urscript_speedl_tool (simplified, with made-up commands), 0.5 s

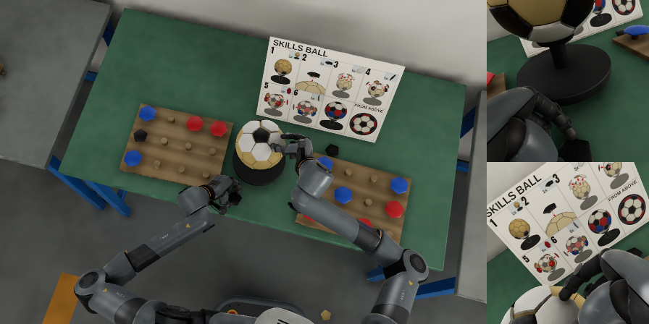R 108 1312 511, -74 53 41, 66 48 58, 20, tips 16 22 123, 26 71 125, 6 45 63, -14 43 56. L -33 1538 408, 35 92 -18, -33 -6 -94, 17, tips 17 -23 123, 26 -69 125, 6 -44 75, -13 -40 67. Base. Camera 2334, 0 95 33, 100 0 0

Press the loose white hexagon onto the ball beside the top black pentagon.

right: speedl(in_tool([0.000, 0.000, 0.000, 0.00, 0.00, 0.00]), a=5)
right: rq_move(241)
right: set_thumb([-0.001, -0.004, 0.001])
right: set_index([0.000, 0.005, 0.001])
right: set_middle([0.000, 0.000, 0.000])
right: set_ring([0.000, -0.002, 0.002])
left: speedl(in_tool([-0.004, 0.000, 0.005, 0.00, 0.00, 0.00]), a=5)
left: rq_move(222)
left: set_thumb([0.001, -0.007, 0.001])
left: set_index([0.000, 0.008, 0.000])
left: set_middle([0.000, 0.000, 0.000])
left: set_ring([0.000, 0.000, 0.000])
set_base([0.000, 0.000, 0.000])
